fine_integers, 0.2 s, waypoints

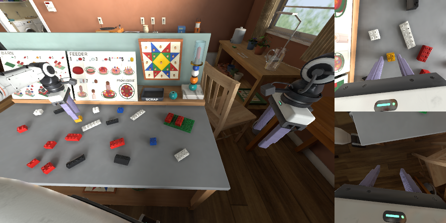R 498 -240 147, 0 0 -100, 100 -2 0, 73. L 442 663 48, 0 0 -100, -77 -63 0, 49. Base. Head 17 44. Camera 149 24 514, 69 21 -69, 30 -95 0
49799,-23963,14675,-22422,-22002,-7,7345,44177,66290,4806,-28398,13423,-38,4943,0,0,0,3012,7606

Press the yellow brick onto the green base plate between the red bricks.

49806,-23958,14672,-22422,-22003,-6,7345,43677,66554,4206,-28456,13299,-38,4943,1,1,-1,2997,7607
